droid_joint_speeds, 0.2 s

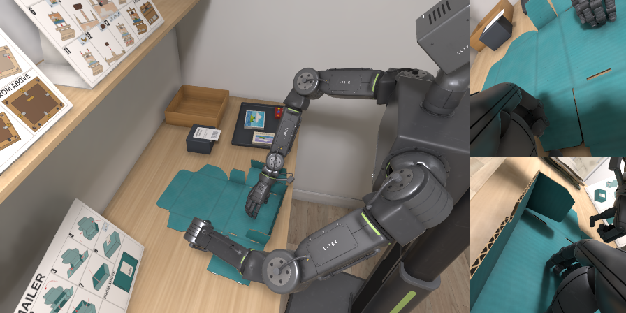R joints 79 16 -141 86 -31 -4 113, 425 -14 814, 1 1 -100, 24 97 1, 74, tips 13 -4 105, 18 83 105, 3 83 105, -11 83 102, -23 82 89. L joints 38 29 -50 57 78 -54 -60, 549 188 819, -3 6 -100, -42 90 7, 10, tips 13 -12 90, 17 -32 68, 5 -37 63, -8 -34 56, -18 -33 50. Torso joints 849. Base. Camera 252 688 1763, 27 -68 -69, -93 -38 1

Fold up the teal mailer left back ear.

[0.00, 0.00, 0.00, 0.00, 0.00, 0.00, 0.00, 0.02, 0.000, 0.000, 0.000, 0.000, 0.000, 0.000, 0.000, 0.000, 0.000, 0.000, 0.000, 0.000, 0.000, 0.000, 0.000, -0.02, -0.12, 0.02, -0.24, 0.02, 0.10, -0.15, 0.89, 0.000, 0.000, 0.000, -0.005, 0.001, -0.024, 0.000, 0.000, 0.000, 0.000, 0.000, 0.000, 0.000, 0.000, 0.000, 0.000, 0.000, 0.000, 0.00]
